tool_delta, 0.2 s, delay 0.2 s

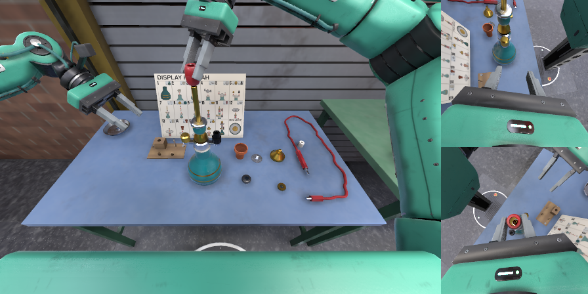R -64 133 347, -41 82 -41, -70 0 71, 32. L -260 262 343, 68 71 -19, -26 0 -96, 56. Base. Head 0 48. Camera 543, 0 75 67, 100 0 0

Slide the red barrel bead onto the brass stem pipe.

R484500522500500500468 L501500500500500500500 B500500500
